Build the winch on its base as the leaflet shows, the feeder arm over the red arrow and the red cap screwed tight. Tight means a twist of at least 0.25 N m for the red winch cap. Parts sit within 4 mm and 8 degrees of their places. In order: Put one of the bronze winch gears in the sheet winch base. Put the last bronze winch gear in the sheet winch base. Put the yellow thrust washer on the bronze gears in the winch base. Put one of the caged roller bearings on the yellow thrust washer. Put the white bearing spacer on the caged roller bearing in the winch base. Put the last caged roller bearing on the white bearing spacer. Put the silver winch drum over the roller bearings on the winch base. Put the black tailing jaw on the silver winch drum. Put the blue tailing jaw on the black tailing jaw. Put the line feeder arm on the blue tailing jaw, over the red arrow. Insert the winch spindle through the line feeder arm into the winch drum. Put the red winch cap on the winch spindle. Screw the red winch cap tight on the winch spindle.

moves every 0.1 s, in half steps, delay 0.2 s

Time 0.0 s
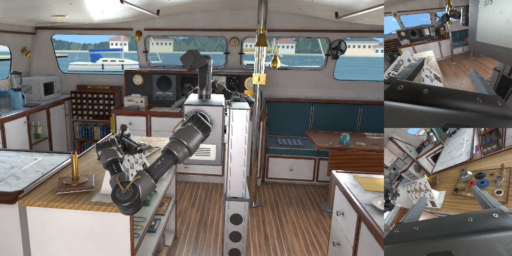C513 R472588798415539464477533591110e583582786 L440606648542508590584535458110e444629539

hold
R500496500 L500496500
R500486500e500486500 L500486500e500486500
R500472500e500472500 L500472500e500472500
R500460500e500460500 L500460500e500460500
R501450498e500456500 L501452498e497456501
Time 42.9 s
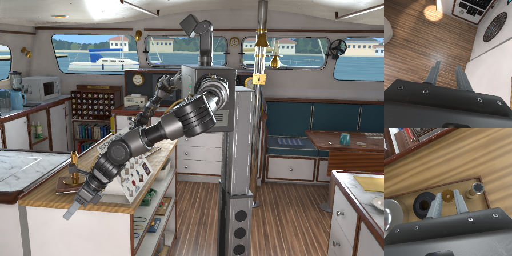C513 R387659834442579521535500594028e463555800 L403628504436577499499500600037e502544494

R498436487500496500500
R491418464500486500500
R483422437500476500500
R475444416500468500500
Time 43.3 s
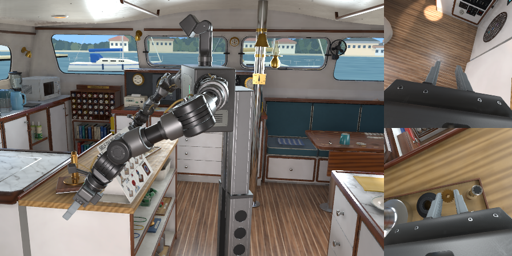C513 R387653833442579521534500594028e466551803 L403628504436577499499500600037e502544494

R469470403500462500500
R467490397500460500500
R468498396498460499500
R470500397498460499500
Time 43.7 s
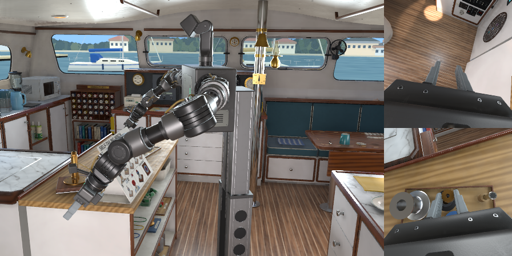C513 R383642818439579509514499599028e472546805 L403627504436577499499500600037e502545494

R473498396499460502500
R474496397499460502500
R474498397500460500500e460502486
R473498396500462500500
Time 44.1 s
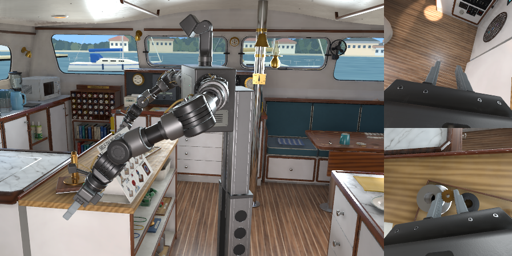C513 R376641797439579491485500599028e468547804 L403628504436577499499500600037e502544494

R470498397500460500500
R475500400500460500500
R476498398500460500500
R475498400498462499500
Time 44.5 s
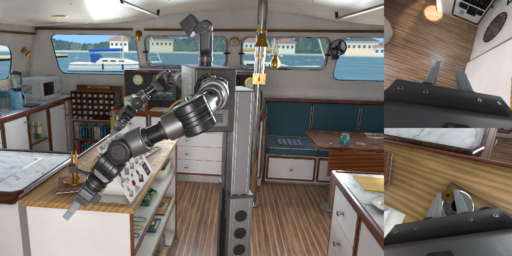C513 R371641775444579475458500591028e459548800 L403628504436577499499500600037e502544494

R476498398498462499500
R475498400500462500500
R475498400500462500500e434502455
R475496400500460500500e431500448
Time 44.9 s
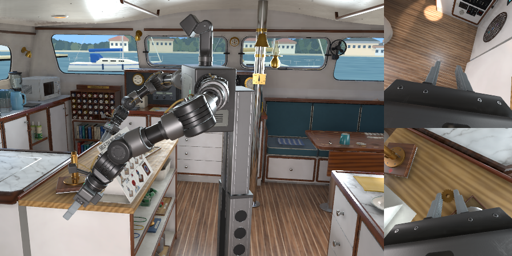C513 R366641754454579459434500576028e448549794 L403627504436577499499500600037e502544494

R478498399500460500500e429500443
R479498402500462500500
R477498401500462500500
R477498401500460500500
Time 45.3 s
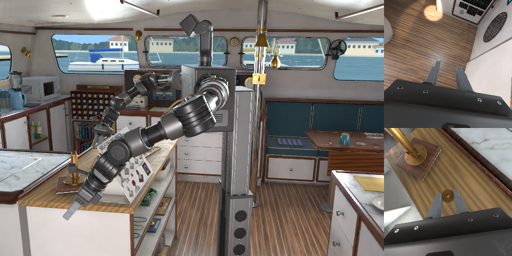C513 R361641734467579448416500554028e435550784 L403628504436577499499500600037e502545494

R477500401500460500500
R477498401500462500500
R478502399500464500500
R482512399500472500500
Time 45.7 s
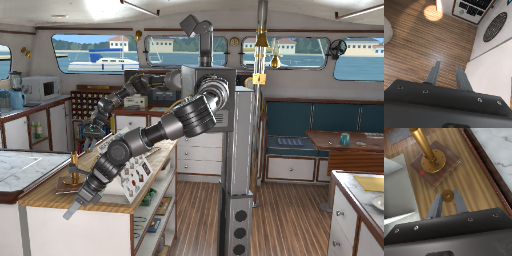C513 R356641713483579441404500528028e422551768 L403627504436577499499500600037e502545494

R487524400502482501500
R492534407502490501500
R495540418
R497540445
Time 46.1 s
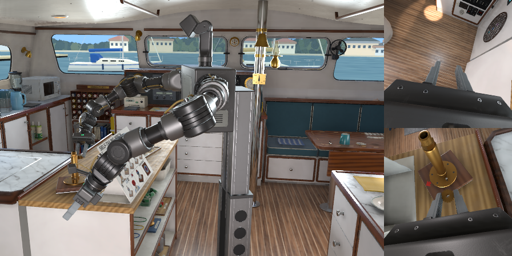C513 R352643693495579439400500508028e412554749 L403628504436577499499500600037e502545494

R498536471499502502500
R499526490
R498518499
R502516501
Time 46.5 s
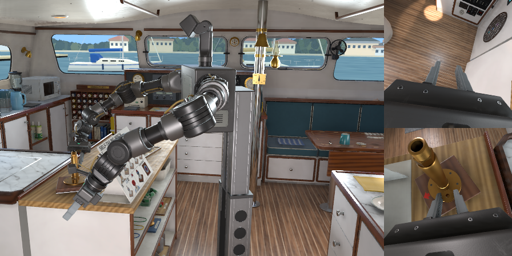C513 R351651680496579439400500507028e409561737 L403628504436577499499500600037e502545494

R502514501
R501508498
hold
hold
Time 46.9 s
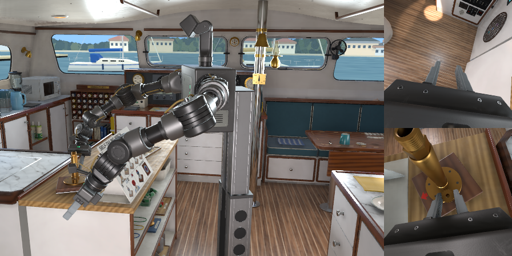C513 R351655680496579439400500507028e410564735 L403628504436577499499500600037e502545494

hold
R501502487
R502504473
R502508476
R501508491
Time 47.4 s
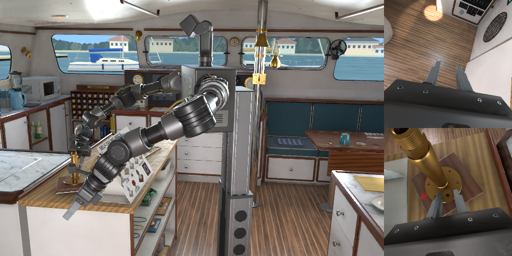C513 R351656679495579439400500507028e410565734 L403627504436577499499500600037e502545494

R500510500
R502514501
R501524498
R499526497 L501500498
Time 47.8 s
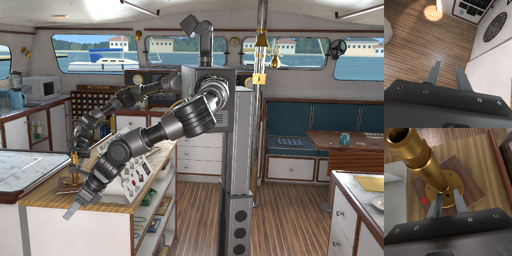C513 R351657676495579439400500507028e409566732 L403628504436577499499500600037e502545494

R501522498 L501500498
R501512498
hold
hold
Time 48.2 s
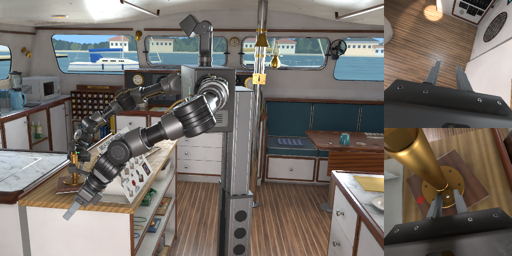C513 R351662676496579439400500507028e410570729 L403628504436577499499500600037e502545494

hold
R501504498500498500515
R501504498500498500509
hold
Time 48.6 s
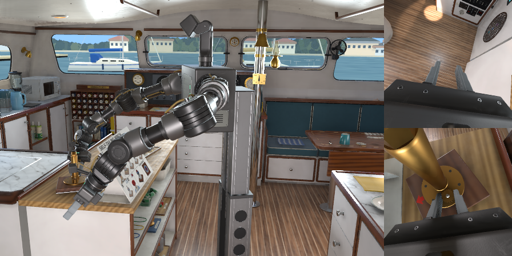C513 R351662676495579439400500507028e410570729 L403627504436577499499500600037e502545494

hold
hold
hold
hold
hold
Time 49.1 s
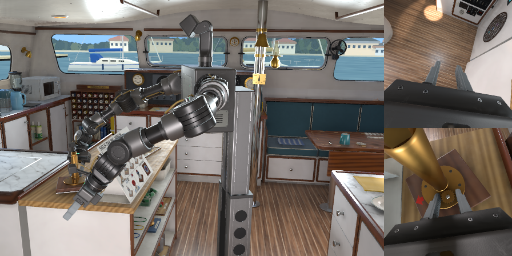C513 R351663676496579439400500506037e410571728 L403628504436577499499500600037e502545494

hold
R501500503
hold
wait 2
R501476519
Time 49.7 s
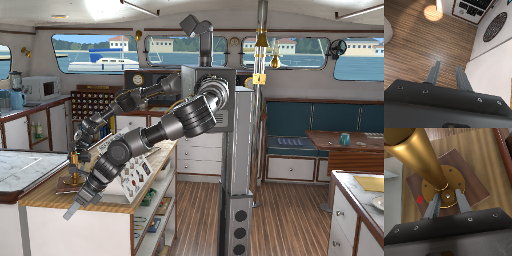C513 R351663676496579439400500506037e410571729 L403628504436577499499500600037e502545494

R503450539
R503430555500502500500
R508428562 L501498503
R517436575498512499500
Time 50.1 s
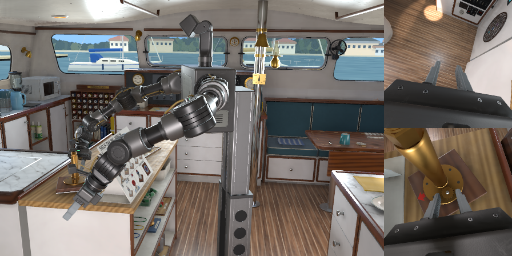C513 R351658680496579439400500506037e410566734 L403628504436577499499500600037e502545494

R527452581498522499500
R536476581500532500500
R540492579500536500500
R543502576500538500500
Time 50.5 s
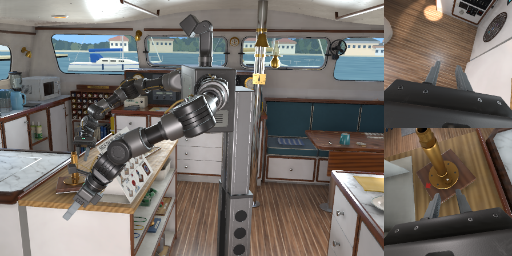C513 R354646694490579439401500515037e414555754 L403628504436577499499500600037e502545494

R543504576500540500500
R543504576500540500500
R543502576497540501520
R544504579497540501500
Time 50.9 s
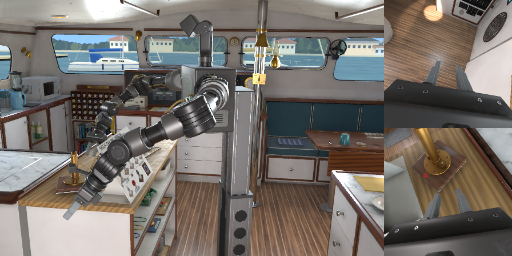C513 R363645710474579444409499541037e427553774 L403627504436577499499500600037e502545494

R544504579500540500500
R544504579500538500500
R543504576499538502500
R544506579499540502500
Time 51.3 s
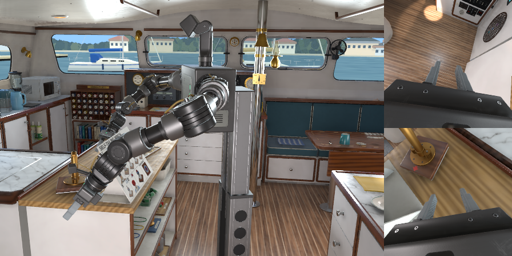C513 R372646726459578454424499565057e441553788 L403627504436577499499500600037e502545494

R544504579500540500500e558484536
R546504580500540500500
R546504580500540500500
R548506581500540500500
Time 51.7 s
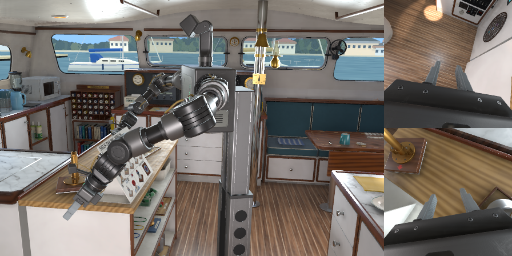C513 R381646743447578467446499584057e455551797 L403628504436577499499500600037e502545494

R546504580499540502500
R546504580499538502500
R548504581500538500500
R548504581500540500500
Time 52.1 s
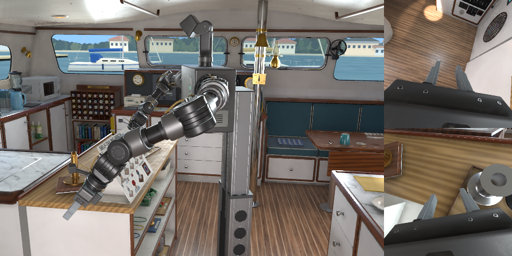C513 R390647759439578483472499596057e466549803 L403627504436577499499500600037e502545494

R548504581502540501500
R549504579502540501500
R550504580500540500500
R550504580499540502500
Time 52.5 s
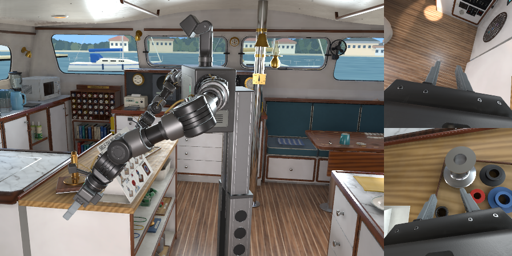C513 R400648776437577500499499600057e476546806 L403627504436577499499500600037e502545494

R548502581499540502500
R550504580500540500500
R550504580500540500500
R552504581502540501500
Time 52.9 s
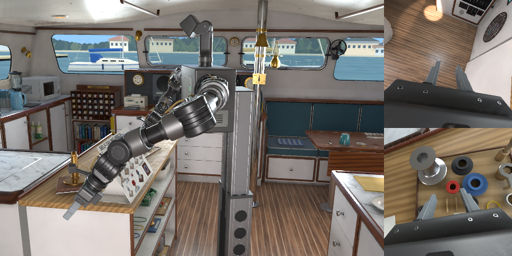C513 R411649792439577518528500596057e483543808 L403628504436577499499500600037e502545494

R550504580502540501500
R551510579500538500500
R548518572500534500500
R536526553500524500500
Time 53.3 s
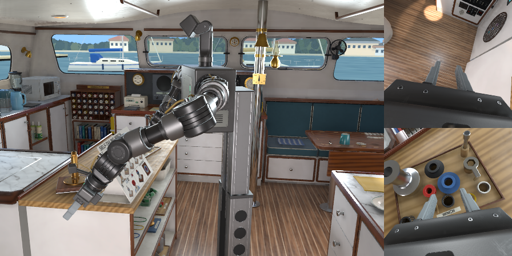C513 R421649809446577535554500584057e487541808 L403628504436577499499500600037e502545494

R520532530
R509528512
R502522504
R500516500
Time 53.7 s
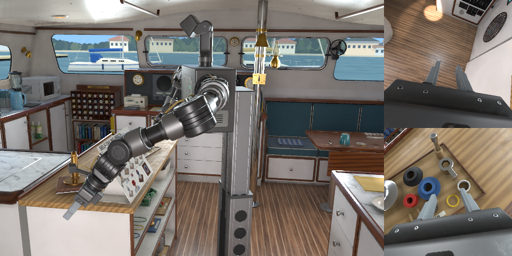C513 R429654820452577543568500574057e486542808 L403627504436577499499500600037e502545494

R501514498
hold
R500502500
hold
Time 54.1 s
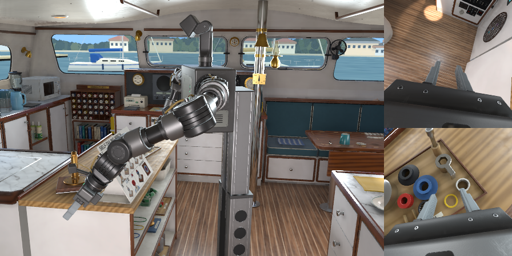C513 R429658821452577543567500574057e483544808 L403628504436577499499500600037e502545494

hold
hold
hold
R498500499
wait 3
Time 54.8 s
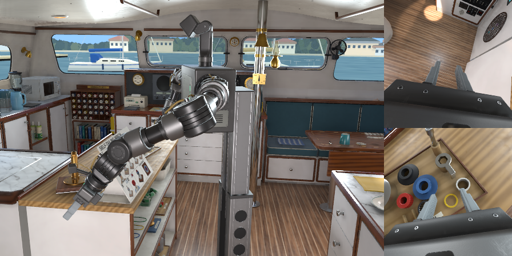C513 R429659821452577543567500574057e482545808 L403628504436577499499500600037e502545494

R501516498500502500500
R502534497
R502544497
R502540501
R502532501
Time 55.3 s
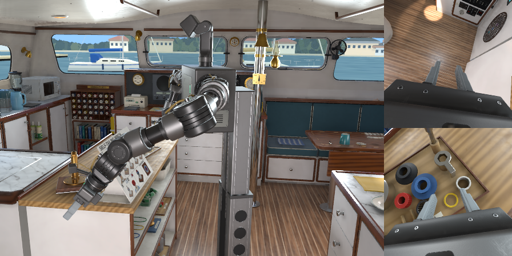C513 R429662820453577543568500573057e480547807 L403627504436577499499500600037e502545494

R501520498
R501512498
R500506500
R500502500
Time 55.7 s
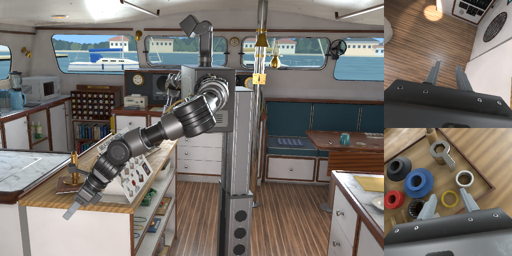C513 R429669820453577543568500573057e475552805 L403628504436577499499500600037e502545494

hold
R500500500500500500472
hold
hold
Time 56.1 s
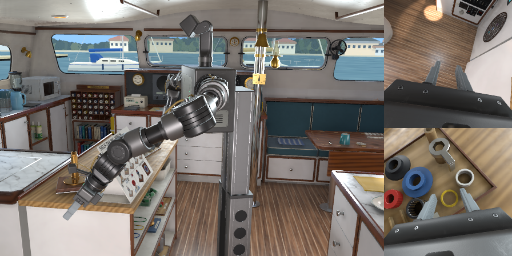C513 R429670820453577544568500573057e474553805 L403628504436577499499500600037e502545494

hold
R500498500
R500488500
R500476500
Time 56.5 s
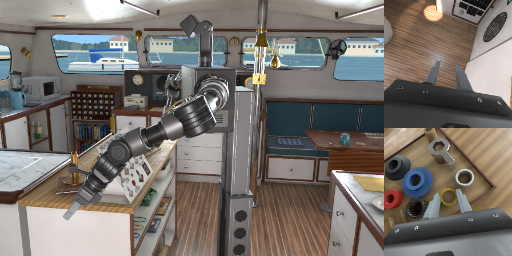C513 R429670820453577544568500573038e474553805 L403628504436577499499500600037e502545494

R500462500
R502456501
R502464501
R500476500
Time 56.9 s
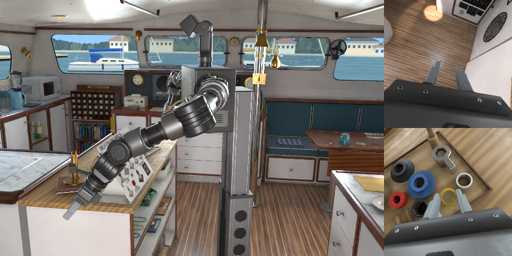C513 R429664820453577544568500573038e477549806 L403628504436577499499500600037e502545494

hold
R500496500
hold
R500500500
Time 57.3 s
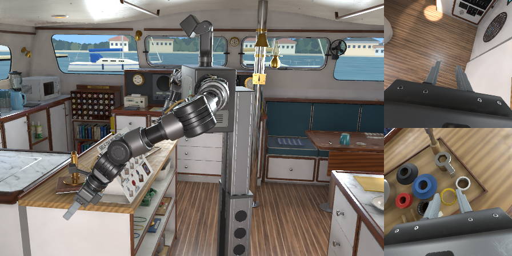C513 R429660820453577544568500573038e481545807 L403628504436577499499500600037e502545494

R498498496500498500500
R488488477500490500500
R475474455500480500500
R466464439500472500500
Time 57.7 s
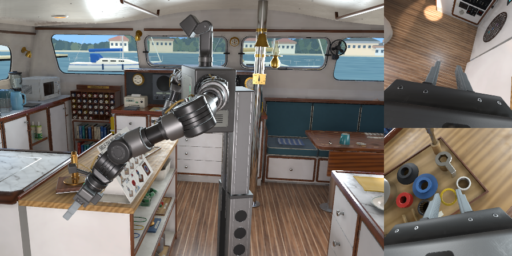C513 R429659820452577543567500574038e482545807 L403627504436577499499500600037e502545494

R461458428500466500500
R454454420499462502500
R453452417499460502500
R455450414499460502500
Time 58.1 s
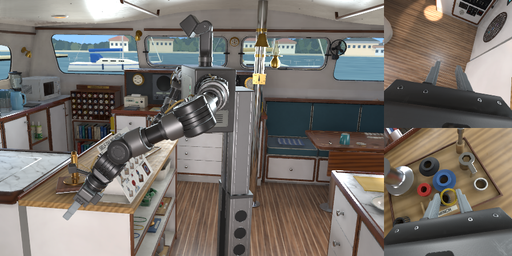C513 R421652806445577532550500586038e484542808 L403628504436577499499500600037e502545494

R454450413499460502500
R454450413499460502500
R455450414499460502500
R456450412499460502500
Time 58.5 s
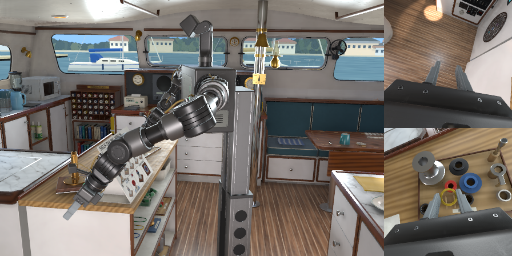C513 R412641789437576515524500597038e487540808 L403627504436577499499500600037e502545494

R456452412497460501500
R455452414498460499500
R455450414500460500500
R456450412499460502500
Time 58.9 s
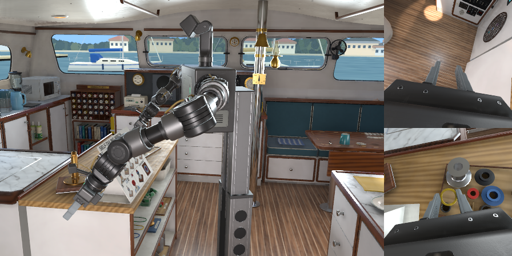C513 R403631771435576496496501600038e486539808 L403628504436577499499500600037e502545494

R458450413499460502500
R458448413500460500500
R460450414500460500500
R458450413498460499500
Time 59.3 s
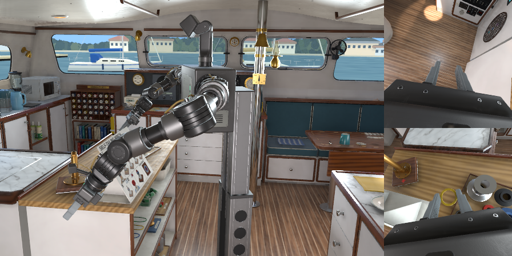C513 R394621753438575478468501595038e480541807 L403628504436577499499500600037e502545494

R460452414497462501500
R460450414499462502500
R460450414500460500500
R460448414500460500500e419498464
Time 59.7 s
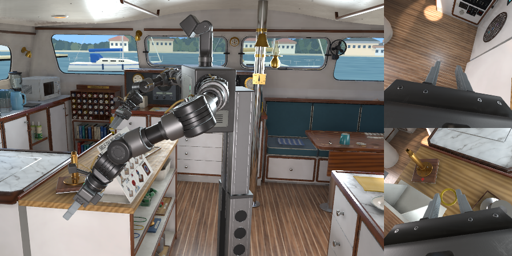C513 R386611735446575461443501582038e469544804 L403628504436577499499500600037e502545494

R460450414500460500500
R461450412499460502500
R463450413499460502500
R463450416499460502500
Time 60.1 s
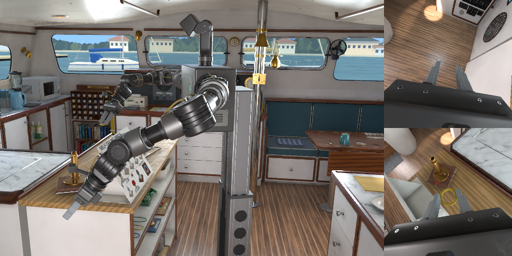C513 R377600717459575447422501562038e453544797 L403627504436577499499500600037e502544494

R462450418500460500500
R463452416500460500500
R462460418499462502500
R465496422501466503500
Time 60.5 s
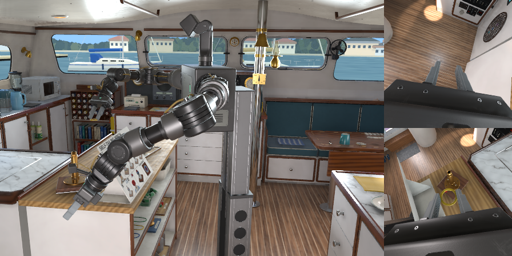C513 R370590700476574437407501537038e436542785 L403627504436577499499500600037e502544494

R469536431501470503500
R477578452500482500500
R485602470
R483602469
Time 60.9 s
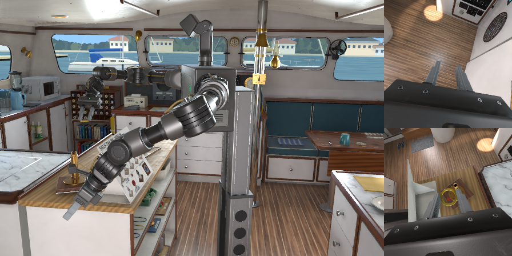C513 R363592684491574433401500514038e422540769 L403628504436577499499500600037e502544494

R475588455
R466568439
R464554430
R471542446
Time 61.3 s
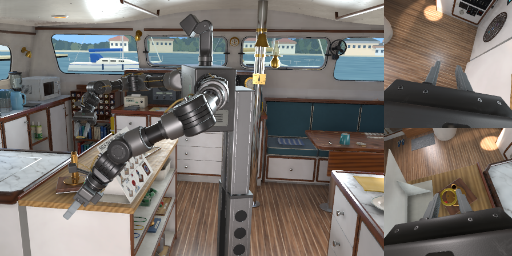C513 R358611677492574433401501513038e416550760 L403627504436577499499500600037e502544494

R485538470
R494528494
R499520502499500502500
R500514504
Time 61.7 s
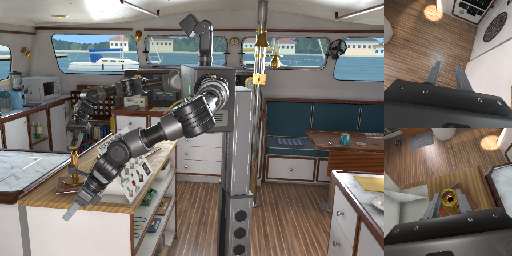C513 R353620667492574433401501513038e411555748 L403628503436577499499500600037e502544494

R502514501
R501508498
hold
hold
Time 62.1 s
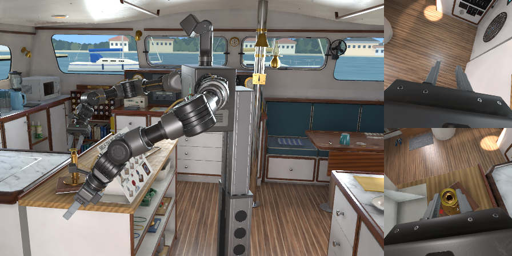C513 R354623667491574433401500513038e412557747 L403627504436577499499500600037e502544494

hold
R499500502
hold
R500506500
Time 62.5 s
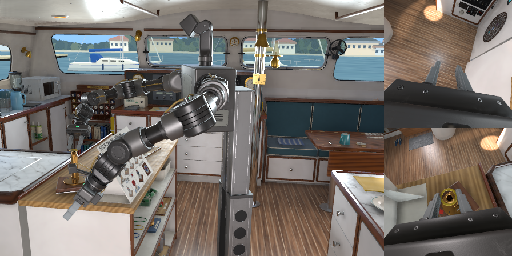C513 R354623667491574433401500513038e412557747 L403627504436577499499500600037e502544494

R500514500
R502524501
R502528501
R500526500
